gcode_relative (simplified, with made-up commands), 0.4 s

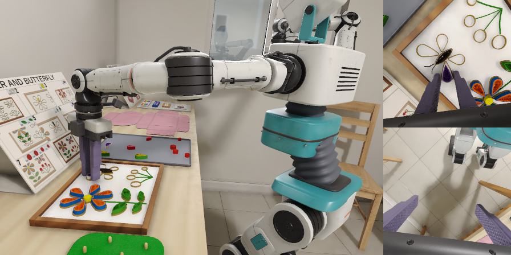R 312 -203 274, 0 0 -100, 0 100 0, 128. L 320 639 27, 0 0 -100, -96 -27 0, 30. Base. Camera -318 856 370, 71 -65 -28, -65 -75 9

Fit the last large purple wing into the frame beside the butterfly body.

T2 G91 G1 X22.2 Y-14.1 Z30.3 A0.1 B-0.1 C2.5 S29.7
